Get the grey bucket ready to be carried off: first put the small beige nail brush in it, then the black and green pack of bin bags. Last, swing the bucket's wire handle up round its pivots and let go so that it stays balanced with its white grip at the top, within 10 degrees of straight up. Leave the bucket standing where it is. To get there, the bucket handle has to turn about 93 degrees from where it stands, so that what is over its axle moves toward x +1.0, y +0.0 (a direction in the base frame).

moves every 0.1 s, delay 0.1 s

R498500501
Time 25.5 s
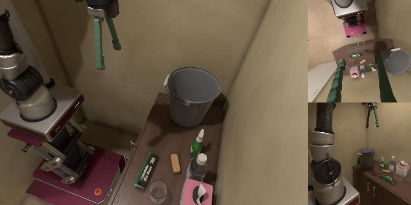C548 R467593382499600500533500594096e379541402

R500502500500501500500
R502507499500502500500
R506515498500504500500
R511524496500506500495
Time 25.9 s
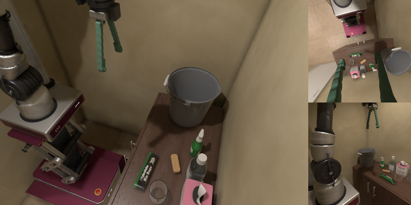C548 R469597381499600500536500593096e381541401

R516533494500509500500
R520540492500511499500
R523545491500512499500
R523546491500513499495
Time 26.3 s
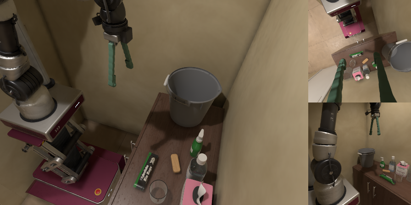C548 R478614378499600501550500587091e389544399

R523545491499513499500
R523546491499513499500
R523546491500513499500
R523546491500513499495
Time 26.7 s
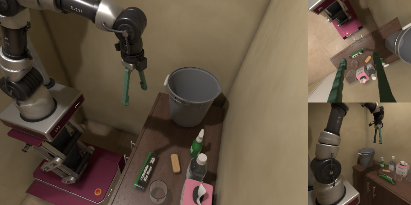C548 R488634374499600500566501575086e402549396

R523546492500513499500
R523544492500513499500
R523545491499514499500
R523545491499513498495
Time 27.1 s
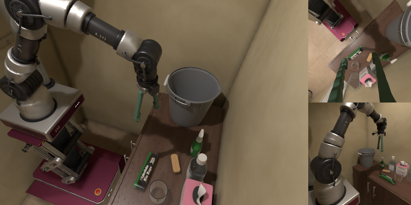C548 R499655370498600500580501560081e417558393

R522545491500513498500
R523545491500513499497
R524545491500513499500
R524546492499513499500
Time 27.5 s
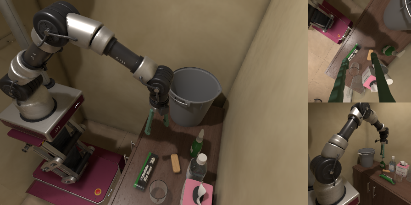C548 R510675366499600501590501543073e431570390

R523546492499513499500
R522545492500513498495
R522544491500513498500
R522545491500513499500
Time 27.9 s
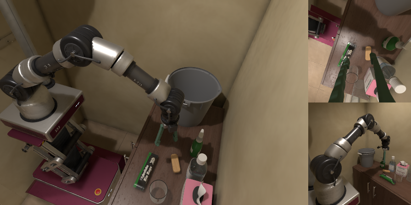C548 R521696362499600501597501524068e444587388

R520541493499511499500
R516534494499509499500
R510524495500507499500
R506515497500505498497
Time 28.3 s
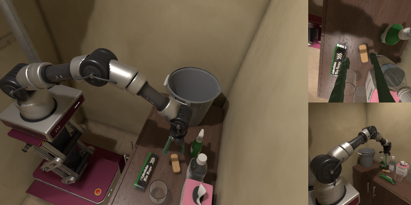C548 R529711359498600500599502510068e452604386

R502507499
hold
R498499501
hold
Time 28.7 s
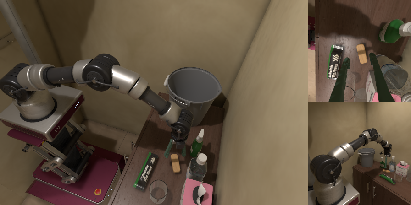C548 R530713359500600500600500508065e453606386

hold
hold
hold
hold
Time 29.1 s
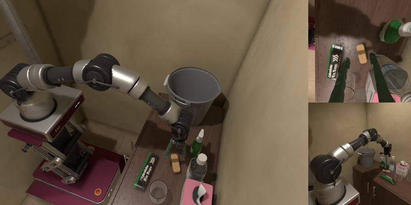C548 R530714359500600500600500508065e453606386

R497498501
hold
R497498500
hold
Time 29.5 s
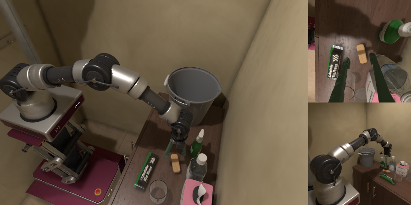C548 R530713359500600500600500508065e453606386

hold
hold
R498502500
R499507499500500500495
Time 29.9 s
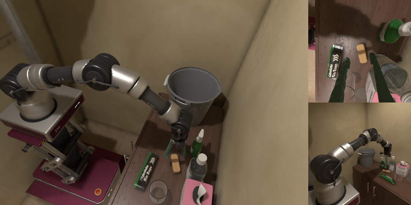C548 R530714358500600500600500508065e453606385

R500514498
R501521497500500500492
R501527496
R501530497
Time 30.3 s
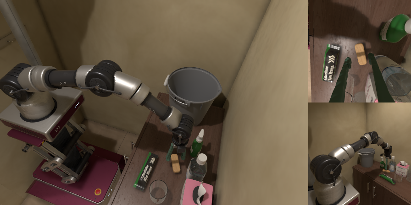C548 R532723357499600500600501508056e455615384

R499527499
R497523500
R496516500
R496509501
